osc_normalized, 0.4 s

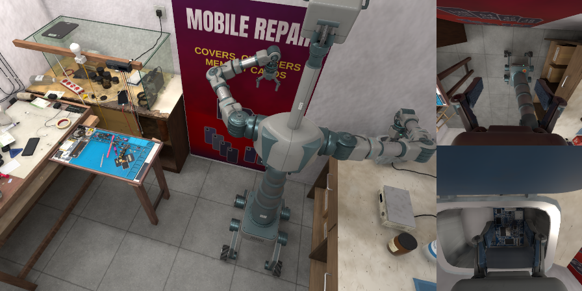R 378 -619 888, -22 -10 -97, -40 92 0, 59. L 428 147 1108, 0 0 -100, 0 -100 0, 96. Base. Camera -787 104 2044, 61 16 -78, 27 -96 1

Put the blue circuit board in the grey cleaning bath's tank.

[0.005, -0.002, -0.033, 0.000, 0.000, 0.000, -0.15, 0.000, 0.000, 0.000, 0.000, 0.000, 0.000, -1.00, 0.000, 0.000, 0.000]
